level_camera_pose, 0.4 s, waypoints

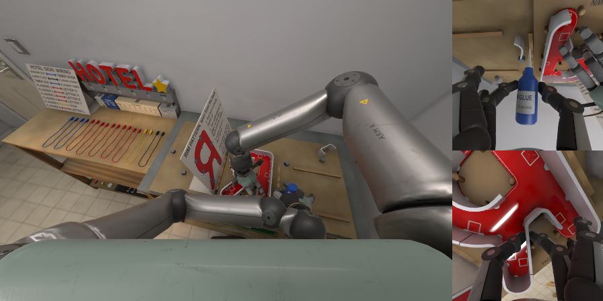R 93 670 272, 19 98 0, 62 -12 -78, 0, tips 0 -10 145, 23 82 144, 0 7 147, -23 78 145. L 231 563 192, 23 77 59, -93 -1 36, 27, tips 0 24 144, 23 -78 145, 0 -21 147, -23 -78 145. Base. Head 0 55. Camera 730, 0 82 57, 100 0 0
R523667318519598500562488422000t500500500i500500500m500500500r500500500 L558641298523577559407499536027t500500500i500500500m500500500r500500500 B500500500 E500500

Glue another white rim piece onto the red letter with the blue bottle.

R523668318519598500562488422002t500499500m500501500 L558641298523577559407500536013t500492498m500514495
